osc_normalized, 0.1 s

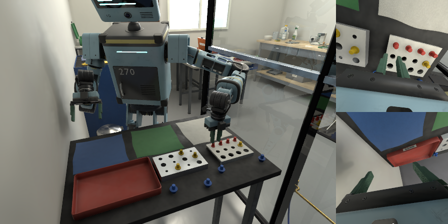R 432 -141 200, 63 22 -75, -34 94 -1, 110. L 354 462 82, -1 0 -100, -51 86 0, 24. Base. Camera 1165 374 629, -88 -15 -45, -17 99 -2

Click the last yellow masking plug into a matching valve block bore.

[0.000, 0.000, 0.000, 0.000, 0.000, 0.000, -1.00, -0.045, 0.106, -0.002, 0.000, 0.000, 0.000, 0.56, 0.000, 0.000, 0.000]
